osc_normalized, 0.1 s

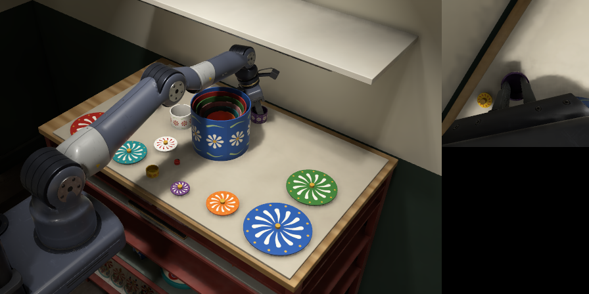R 803 -57 42, 23 -19 -95, -63 -78 0, 25. Base. Camera -368 -825 1038, 60 48 -64, 62 -78 0

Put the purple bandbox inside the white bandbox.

[-0.001, 0.012, 0.026, -0.006, -0.003, 0.007, 0.51, 0.000, 0.000, 0.000]
